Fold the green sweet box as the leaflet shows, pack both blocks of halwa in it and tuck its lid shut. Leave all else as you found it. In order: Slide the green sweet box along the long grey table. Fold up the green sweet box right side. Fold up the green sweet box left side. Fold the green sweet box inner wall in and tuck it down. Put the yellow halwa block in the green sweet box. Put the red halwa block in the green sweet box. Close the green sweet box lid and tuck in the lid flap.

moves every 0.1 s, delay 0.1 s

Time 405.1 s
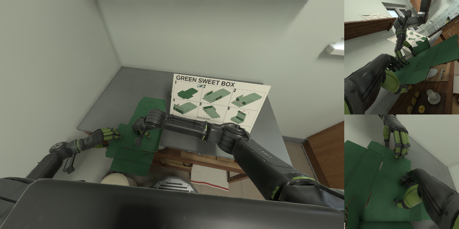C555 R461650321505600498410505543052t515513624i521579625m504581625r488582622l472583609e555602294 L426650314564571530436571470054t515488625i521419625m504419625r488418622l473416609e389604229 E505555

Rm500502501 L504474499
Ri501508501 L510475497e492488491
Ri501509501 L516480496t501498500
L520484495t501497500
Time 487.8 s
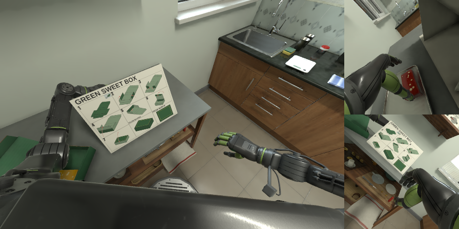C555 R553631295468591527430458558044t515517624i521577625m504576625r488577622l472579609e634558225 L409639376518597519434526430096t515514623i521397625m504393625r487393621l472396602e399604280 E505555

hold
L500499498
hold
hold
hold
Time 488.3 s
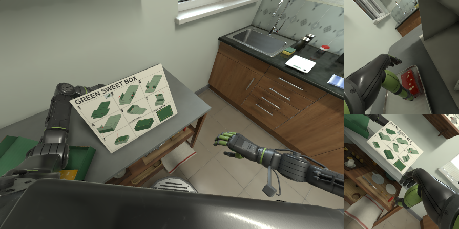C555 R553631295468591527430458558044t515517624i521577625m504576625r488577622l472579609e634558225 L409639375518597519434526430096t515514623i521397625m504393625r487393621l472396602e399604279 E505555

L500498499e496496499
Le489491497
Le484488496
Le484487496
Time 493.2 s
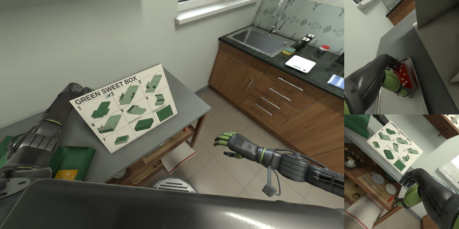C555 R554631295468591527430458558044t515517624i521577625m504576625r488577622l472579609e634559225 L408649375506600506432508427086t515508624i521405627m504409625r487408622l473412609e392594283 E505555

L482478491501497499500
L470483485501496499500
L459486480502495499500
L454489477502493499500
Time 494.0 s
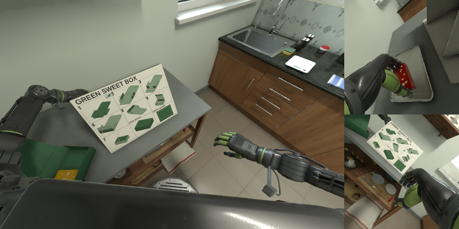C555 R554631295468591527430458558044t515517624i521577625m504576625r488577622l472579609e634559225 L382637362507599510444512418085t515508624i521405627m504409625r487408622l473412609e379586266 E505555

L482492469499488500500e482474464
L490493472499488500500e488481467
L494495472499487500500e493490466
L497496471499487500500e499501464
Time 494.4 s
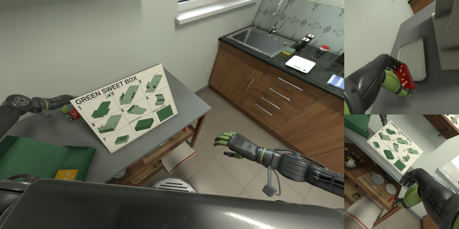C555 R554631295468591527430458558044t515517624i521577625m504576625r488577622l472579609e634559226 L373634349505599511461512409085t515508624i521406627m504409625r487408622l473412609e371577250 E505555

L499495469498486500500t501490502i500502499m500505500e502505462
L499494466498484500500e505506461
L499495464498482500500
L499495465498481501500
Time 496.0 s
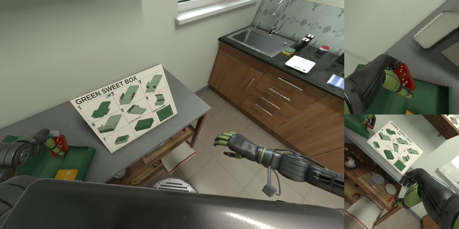C555 R554631296468591527430458558044t515517624i521577625m504576625r488577622l472579609e634559226 L373631301494600508562510422087t515510624i521406627m504410626r487409622l473411609e395597203 E505555

L506501485500481500500e512512500
L506502487500481500500e511512503
L506502489499481500500
L507502490499481500500
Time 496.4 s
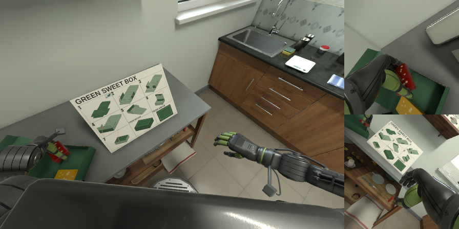C555 R553630296468591527430458558044t515517624i521577625m504576625r488577622l472579609e634558226 L376631295493600506582509443087t515509624i521406627m504409626r487409622l473411609e401603203 E505555

L507502492499481500500
L507502492500481500500
L507502492500481500500
L508502492499481500500
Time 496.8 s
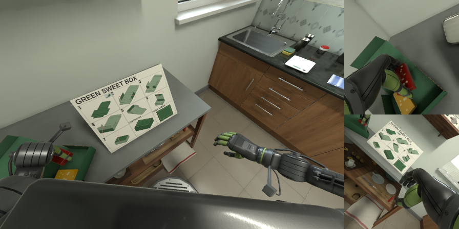C555 R554631296468591527430458558044t515517624i521577625m504576625r488577622l472579609e634559226 L378632290491600503595509469087t515509624i521405627m504409626r487409622l473410609e405610208 E505555

L507502493499481499500e506512516
L505501495499487499500t499490502i500501499e503507511
L502501498499495500500e501503505
hold
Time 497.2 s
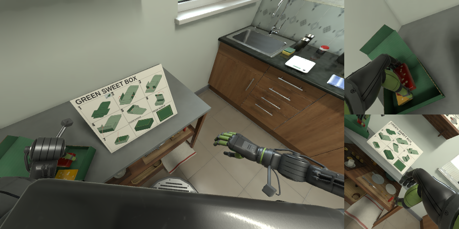C555 R554631296468591527430458558044t515517624i521577625m504576625r488577622l472579609e634559226 L381634287491600500599509495086t515508624i521406627m504409626r487409622l473410609e409615214 E505555

L500499500500500500500
L500499500
L499508500
L499521500
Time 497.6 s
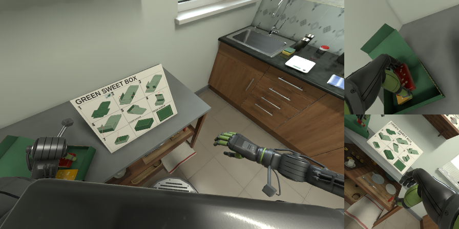C555 R554631296468591527430458558044t515517624i521577625m504576625r488577622l472579609e634559226 L381634287491600501599509495086t515508624i521406627m504409626r487409622l473410609e409615214 E505555

L499528500
L499527500e507500491
L500522500
L500516500
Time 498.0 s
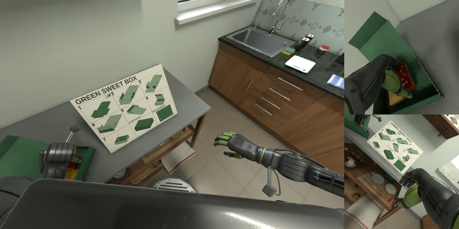C555 R553631296468591527430458558044t515517624i521577625m504576625r488577622l472579609e634558226 L381645287491600500599509495086t515508624i521406627m504409626r487409622l473410609e412615211 E505555

L500511501
L500509500
L500509500
L499507499
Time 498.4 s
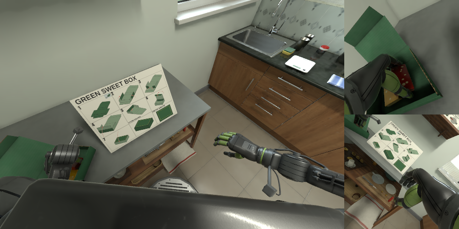C555 R553631296467591527430457558044t515517624i521577625m504576625r488577622l472579609e633559226 L381649287490600501599510495086t515508624i521406628m504409626r487409622l473410609e413616210 E505555

hold
hold
L500503499
L500500500500501499500
L500498500501501500500
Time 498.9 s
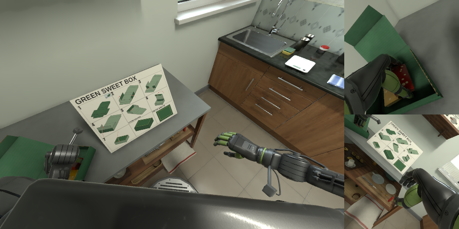C555 R553631296468591527430458558044t515517624i521577625m504576625r488577622l472579609e633559226 L381649287491600501599509495087t515509624i521406627m504409626r487409622l473410609e414616210 E505555

L500496501502500500500
L500496503502500500500
L500497505503500500500
L500499506503500500500
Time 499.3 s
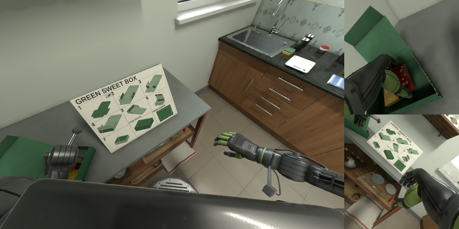C555 R554631296468591527430458558044t515517624i521577625m504576625r488577622l472579609e634559226 L381648287492600503599509495086t515508624i521406627m504409626r487409622l473410609e414616209 E505555

L500500506503500500500
L500501504
L500502502501500500500
L500502501
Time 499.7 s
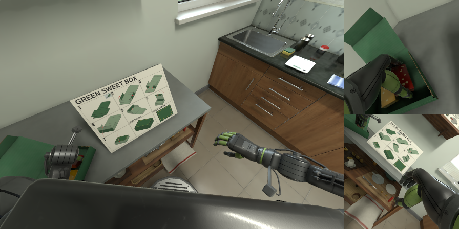C555 R553631296468591527430458558044t515517624i521577625m504576625r488577622l472579609e634558226 L381648290491599507599509495086t515508624i521406627m504409626r487409622l473410609e415617210 E505555

L500503501
L500504500
L499504500
Le497498499
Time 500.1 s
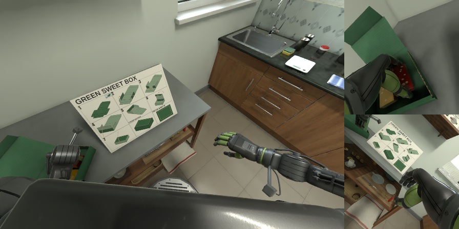C555 R553631296468591527430458558044t515517624i521577625m504576625r488577622l472579609e633558226 L381649290491599508599509495086t515508624i520406627m504409626r487409622l473410609e415617210 E505555

hold
L500502501
hold
Lt500492502l500499500
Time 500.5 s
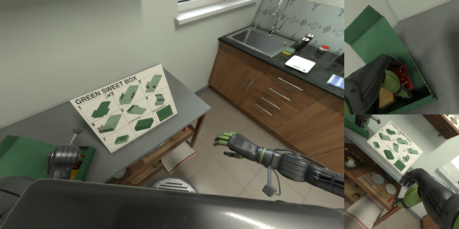C555 R553631296468591527430458558044t515517624i521577625m504576625r488577622l472579609e633559226 L381650290491599508599509495086t515508624i520406627m504410626r487409622l473410609e415616209 E505555

L499501501t500497501m500501500
L498500501t500501500i500499500m500499500r500499500
L498499500t500502499i500496499m500497500r500496500l500497499
L498497500t500502499i500494498m500495500r500495500l500496499
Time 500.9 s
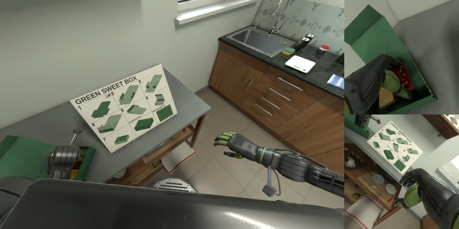C555 R553631296468591527430458558044t515517624i521577625m504576625r488577622l472579609e633559226 L381650290491599507599509495089t515511623i520405627m504408626r487408622l473409609e415616209 E505555

L498490500
L498483500i500497499
L499474500t500499501m500491500r500492500l500492496
L498467500500501500500i501495499l499490495e487496506
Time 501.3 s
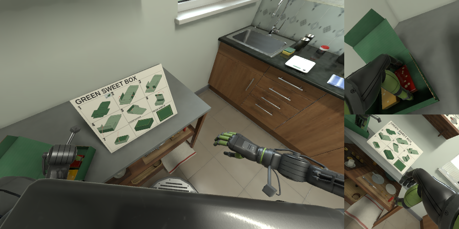C555 R553631296468591527430458558044t515517624i521577625m504576625r488577622l472579609e633559226 L380645290491599507599509495093t514513622i520405627m504404626r487404622l473407608e413616210 E505555

L498470501499505500500i501493498m500494499r500493500
L497478503499510501500t501499501i501493498m500498499
L496487504499514501500i500495498
L495493504498517501500
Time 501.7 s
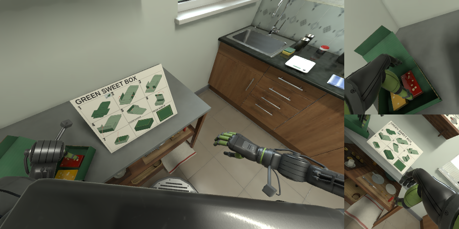C555 R553631296468591527430458558044t515517624i521577625m504576625r488577622l472579609e634559226 L380634290491599508599510487096t515512623i521401626m504396625r487395622l473400605e409613211 E505555

L495496504498519501500
L496497504499519501500
L496497504499519501500e489480483
L496496504499519501500i500495499
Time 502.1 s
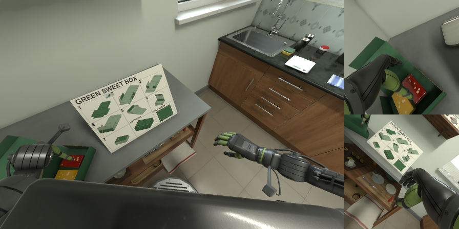C555 R554631296468591527430458558044t515517624i521577625m504576625r488577622l472579609e634559226 L378632292492599507592510461096t516511623i521401626m504396625r487395622l473400605e405607205 E505555

L497496502499519501500
L498497500499519501500
L500498498499519501500e504488485
L501498497499519501500e512498487
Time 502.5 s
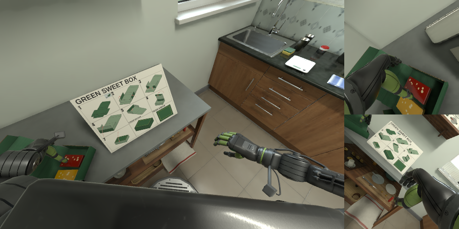C555 R554630296468591527430458558044t515517624i521577625m504576625r488577622l472579609e634558226 L377631292493599507577510437096t515511623i521396625m504396625r487395622l472400604e401598198 E505555

L503499495500518501500e517502488
L504499493500519500500e516501488
L504499491500519500500e516500488
L505500491500519500500e515500489
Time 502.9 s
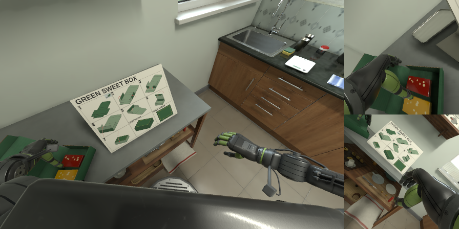C555 R554631296468591527430458558044t515517624i521577625m504576625r488577622l472579609e634558226 L378630290494599509556510418096t515511623i521396625m504396625r487395622l472400604e406598192 E505555

L506500491500519500500e513500491
L506500491500519500500e512501494
L505500490500519500500e511504497
L505500490500519500500e510506500
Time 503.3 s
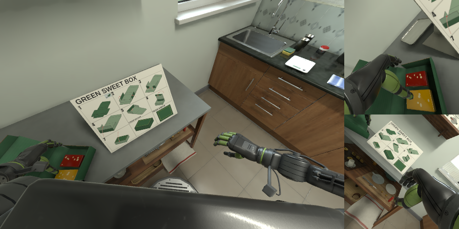C555 R553631296468591527430458558044t515517624i521577625m504576625r488577622l472579609e634559226 L380630286497599510530511405096t515511623i521396625m504396625r487395622l472399604e412598189 E505555

L506500491500520500500e508509503
L506500491500520500500e506510505
L506500491499519500500e500503502
L505500491499518500500e498500502
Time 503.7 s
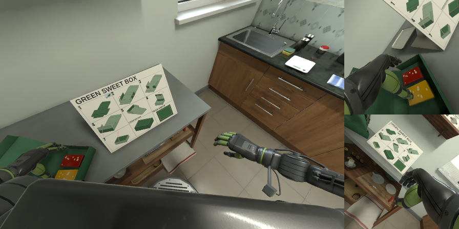C555 R554631296468591527430458558044t515517624i521577625m504576625r488577622l472579609e634558226 L383630282500599511502511401096t515511623i521396625m504396625r487395622l472399604e416601189 E505555

L503500495500511500500e499501502
L501500499500504500500e499501502
hold
hold
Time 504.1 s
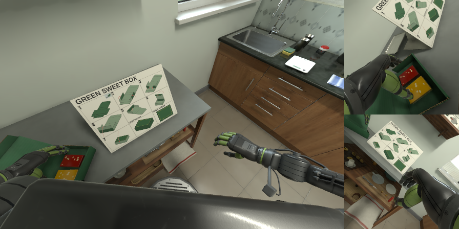C555 R554631296468591527430458558044t515517624i521577625m504576625r488577622l472579609e634559226 L384630279501599511485511402096t515511623i521396625m504396625r487395622l472399604e416601190 E505555

hold
hold
L500500502
hold
L500500502
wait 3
B500500504
B500500512
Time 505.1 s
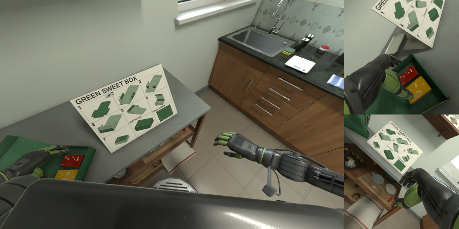C555 R554631296468591527430458558044t515517624i521577625m504576625r488577622l472579609e634559227 L384631279501599510485511402096t515511623i521396625m504396625r487395622l472398604e415602190 E505555

B500500521
B500500529
B500500537
B500500545
